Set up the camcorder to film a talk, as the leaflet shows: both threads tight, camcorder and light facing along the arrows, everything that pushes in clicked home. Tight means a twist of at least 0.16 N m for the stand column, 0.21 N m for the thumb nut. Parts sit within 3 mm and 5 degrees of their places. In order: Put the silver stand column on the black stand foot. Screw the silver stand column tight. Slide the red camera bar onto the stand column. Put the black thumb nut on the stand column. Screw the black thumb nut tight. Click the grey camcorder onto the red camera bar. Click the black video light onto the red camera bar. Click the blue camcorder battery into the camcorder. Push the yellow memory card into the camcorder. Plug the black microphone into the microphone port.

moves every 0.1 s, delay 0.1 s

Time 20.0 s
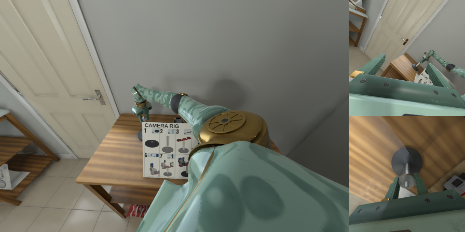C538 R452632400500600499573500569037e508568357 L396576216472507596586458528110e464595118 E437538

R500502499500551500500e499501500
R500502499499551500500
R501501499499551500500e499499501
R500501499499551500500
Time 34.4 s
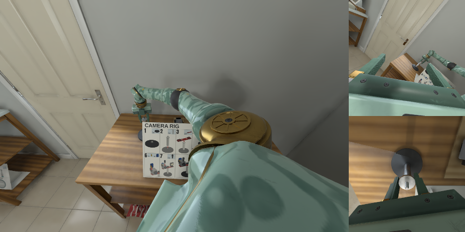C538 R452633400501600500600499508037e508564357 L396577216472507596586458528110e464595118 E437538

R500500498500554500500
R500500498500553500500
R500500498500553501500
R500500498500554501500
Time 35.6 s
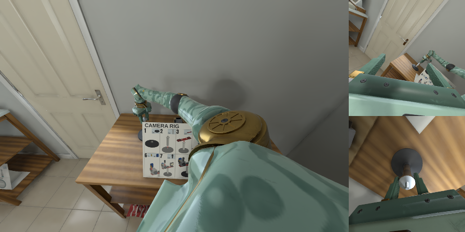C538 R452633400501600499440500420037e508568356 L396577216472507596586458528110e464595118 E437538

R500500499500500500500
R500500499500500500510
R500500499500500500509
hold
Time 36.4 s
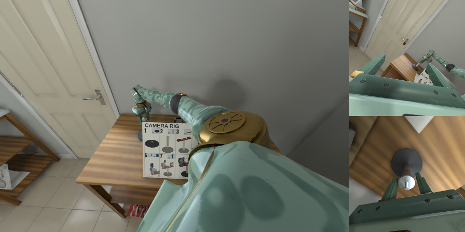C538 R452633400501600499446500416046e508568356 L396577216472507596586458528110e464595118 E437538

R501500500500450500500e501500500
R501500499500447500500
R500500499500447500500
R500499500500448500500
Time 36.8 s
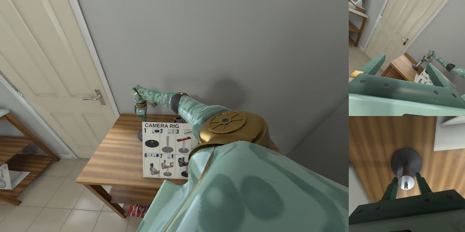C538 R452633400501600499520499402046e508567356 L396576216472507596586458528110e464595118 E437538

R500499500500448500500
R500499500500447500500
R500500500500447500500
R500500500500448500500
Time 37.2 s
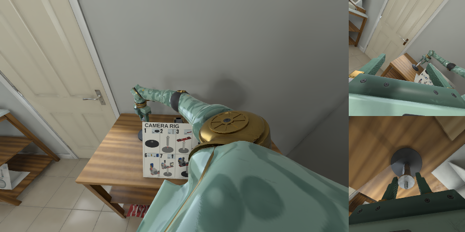C538 R452633400501600499585499447046e508565357 L396576216472507596586458528110e464595118 E437538

R501500500500448500500
R500499500500447501500
R500499500500447501500
R501500500500448500500
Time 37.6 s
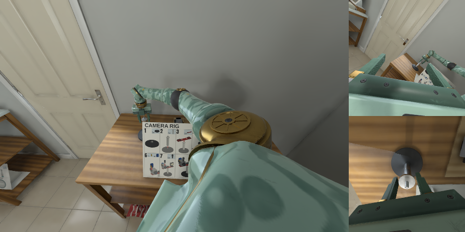C538 R452633400500600499597500525046e508563358 L396576216472507596586458528110e464595118 E437538

R500499500500447500500
R500499500500447500500
R501500500500448500500
R500500500500448500500
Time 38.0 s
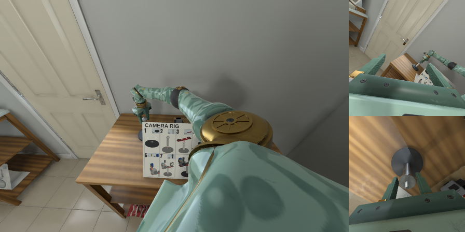C538 R452633400501600499548500588046e508562358 L396577216472507596586458528110e464595118 E437538

R500499500500448500500
R500499499500447500500
R501499500500448500500
R500500500500451500500
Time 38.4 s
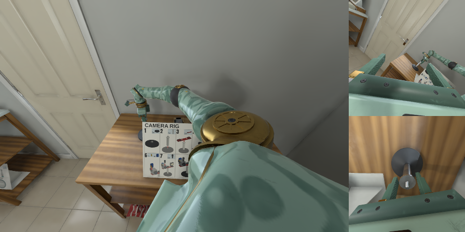C538 R452633400501600499470501595046e508560358 L396577216472507596586458528110e464595118 E437538

R500500500500470500500
R500500499500490500500
hold
R500499500499500500460
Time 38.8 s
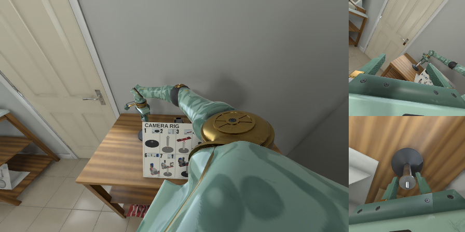C538 R452633400501600500437501577046e508560359 L396577216472507596586458528110e464595118 E437538

R500499500499501500460
R500500500500501500460
R501500499501500500490
R501500499500500500490
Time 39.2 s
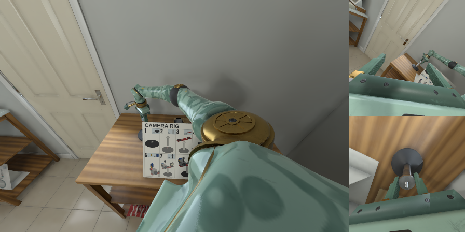C538 R452633400501600499437501578037e507559358 L396577216472507596586458528110e464595118 E437538

R501500499500500501490
hold
hold
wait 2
R501500499501523500500
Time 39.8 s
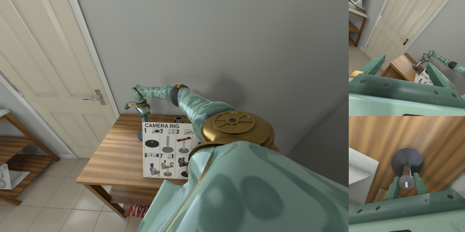C538 R452633400500600499437501578037e508559358 L396577216472507596586458528110e464595118 E437538

R501500499501546500500
R501500499500553500500
R501500499500553500500
R501500499500553500500
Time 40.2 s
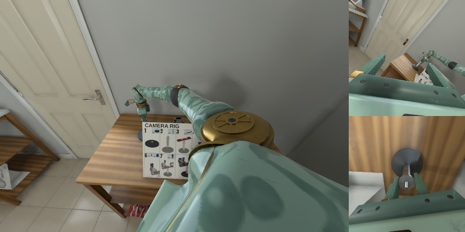C538 R452633400500600499487501599037e508560358 L396577216472507596586458528110e464595118 E437538

R501500499500554500500
R501500499500553500500e501507499
R501500499500554499500
R501500498500554500500
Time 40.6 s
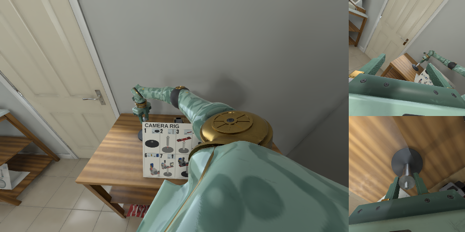C538 R452633400500600499562501578037e508562358 L396577216472507596586458528110e464595118 E437538

R501500498500553500500
R501500498500553500500
R501500498499553500500
R501500498499554500500
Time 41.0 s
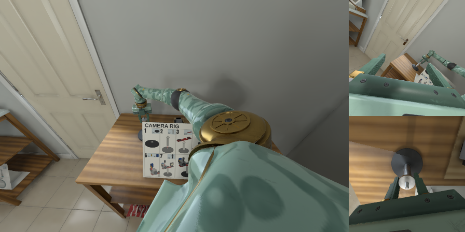C538 R452633400500600500600500509037e509564357 L396577216472507596586458528110e464595118 E437538

R500500498499554500500
R500500498499554500500
R500500498500553500500
R500500498499552500500
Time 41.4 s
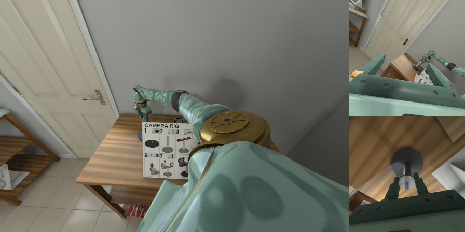C538 R452633400500600500574500433037e508565357 L396577216472507596586458528110e464595118 E437538

R500500498499553500500
R500500498499553500500
R500500499499553500500
R500500499499552500500
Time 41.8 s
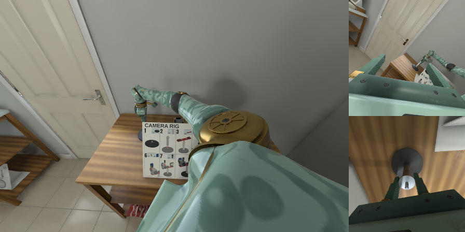C538 R452633400500600500502500400037e508567357 L396577216472507596586458528110e464595118 E437538

R500500499499550500500
R500500499499531500500
hold
hold
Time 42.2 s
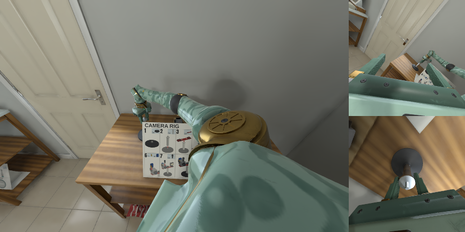C538 R452633400501600500440500420037e508568356 L396577216472507596586458528110e464595118 E437538

hold
R500499499500500501510
R500499499500500501509
R500500500499500500500
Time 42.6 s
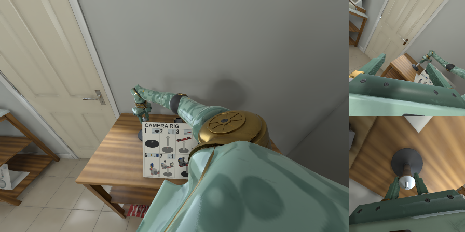C538 R452633400501600500439500421047e508568356 L396577216472507596586458528110e464595118 E437538

R501500500
R500499500500488500500
R501499500500467500500
R500499500500452500500
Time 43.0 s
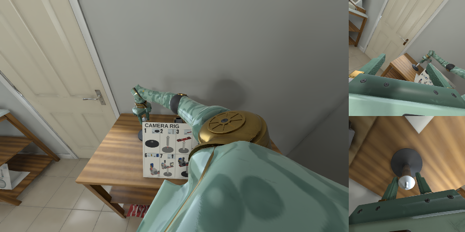C538 R452633400501600499445500416046e508568356 L396577216472507596586458528110e464595118 E437538

R500500500500447500500
R501500500500447500500
R501500500500447500500
R501500500500447500500
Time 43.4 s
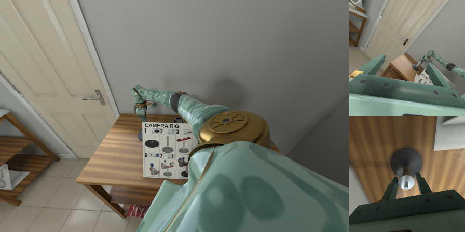C538 R452633400501600499519499402046e508566357 L396577216472507596586458528110e464595118 E437538

R500499500500448500500
R500499500500447500500e501500500
R500500499500448501500
R500500499500447500500
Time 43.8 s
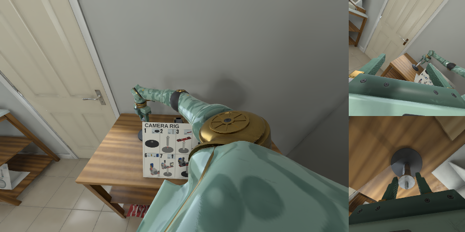C538 R452633400501600499584499446046e508565357 L396576216472507596586458528110e464595118 E437538

R500499500500447500500
R500499500500447500500
R500499500500447500500
R501500500500448500500
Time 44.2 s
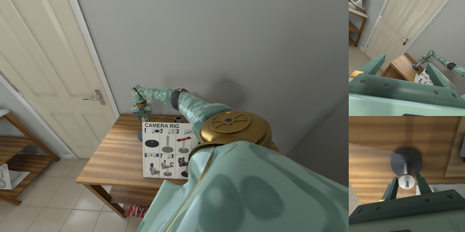C538 R452633400501600499597499525046e508563358 L396576216472507596586458528110e464595118 E437538

R500500500500447501500
R500500500500448501500
R501499500500447500500
R500499500500447500500
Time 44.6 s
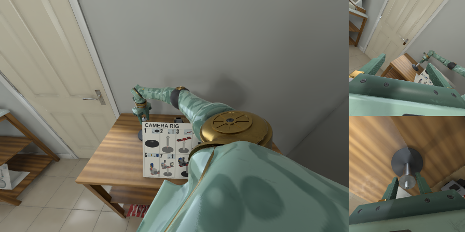C538 R452633400500600499549501587046e508562358 L396576216472507596586458528110e464595118 E437538

R500499500500448500500
R500500499500447500500
R500500500500448500500
R500499500500459500500
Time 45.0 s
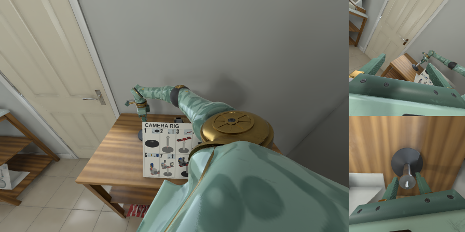C538 R452633400501600499470501595046e508560358 L396576216472507596586458528110e464595118 E437538

R500499500500481500500
hold
hold
R500500499500500500460
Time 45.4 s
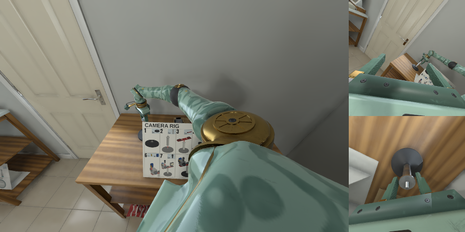C538 R452633400501600500437501578046e508560358 L396576216472507596586458528110e464595118 E437538

R500500499500500500460
R501500499500501500463
hold
hold
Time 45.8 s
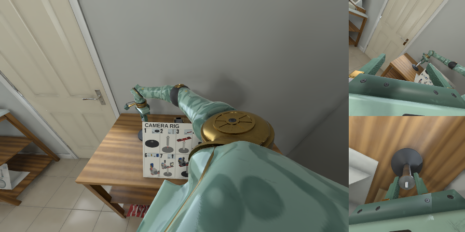C538 R452633400501600500437501578037e508560358 L396576216472507596586458528110e464595118 E437538

hold
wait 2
R501500499500522500500
R501500499500545500500
R501500499500554500500
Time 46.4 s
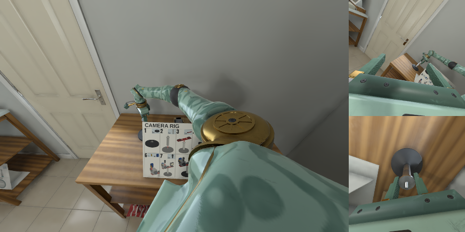C538 R452633400501600499456501590037e508560358 L396576216472507596586458528110e464595118 E437538

R501500499500554500500
R501500499500554500500
R501500499500554500500
R501500499500554500500
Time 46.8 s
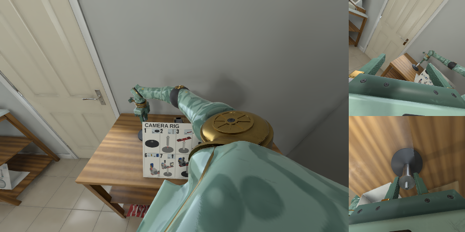C538 R452633400501600499535500594037e508561358 L396576216472507596586458528110e464595118 E437538

R501500498500554500500
R501500498500553500500
R501500498500554500500
R501500498500554500500
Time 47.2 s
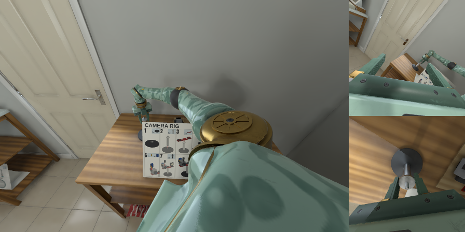C538 R452633400501600499593500538037e508562358 L396576216472507596586458528110e464595118 E437538

R501500498500553500500e501507498
R501500498500554500500
R500500498500554500500
R500500498500553500500
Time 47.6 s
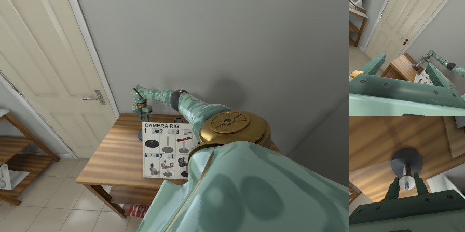C538 R452633400501600499595499468037e508565357 L396577216472507596586458528110e464595118 E437538

R500500498500553500500
R500500498500554500500
R500500498500554500500
R500500499500554500500
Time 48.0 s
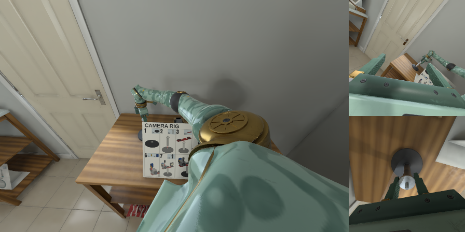C538 R452633400501600499533499406037e508566357 L396577216472507596586458528110e464595118 E437538

R500500499500554500500
R500500499500554501500
R500500499500549500500
R500500499500529500500
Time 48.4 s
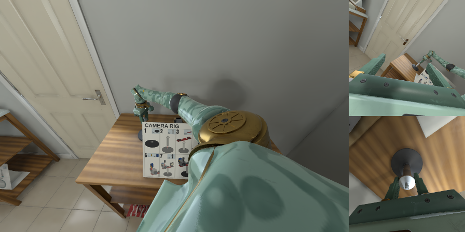C538 R452633400501600499454500411037e508568356 L396577216472507596586458528110e464595118 E437538

R500500499500510500500
R500499499500502500500
hold
hold
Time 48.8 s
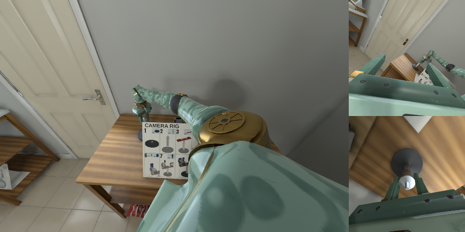C538 R452633400501600499439500421037e508569356 L396577216472507596586458528110e464595118 E437538

R500499499500499500510
R500499499500499500509
R500500500
hold
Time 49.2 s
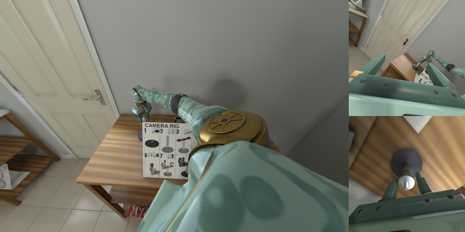C538 R452633400501600499439500421046e508569356 L396577216472507596586458528110e464595118 E437538

R500500500500497500500
R500499500500478500500
R500499500500457500500
R501499500500448500500
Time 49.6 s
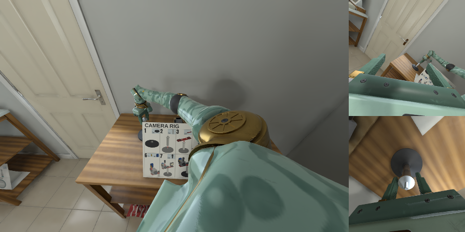C538 R452633400501600499460500409046e508568356 L396577216472507596586458528110e464595118 E437538

R501500500500447500500
R500499500500447500500
R500499500500447500500
R501500500500447500500
